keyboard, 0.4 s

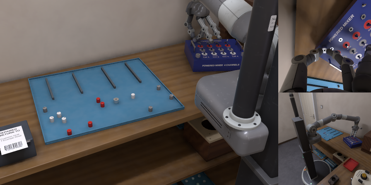R 287 644 1525, 3 100 -3, 65 -4 -76, 9, tips 0 -17 175, 30 125 157, 0 15 178, -30 125 157. Base. Camera 1549, 0 55 84, 100 0 0

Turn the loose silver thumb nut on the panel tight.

> r10 s1 q30 x9 thumb 0 4 -2 index 0 -7 6 middle 0 -7 -3 ring 0 -6 5
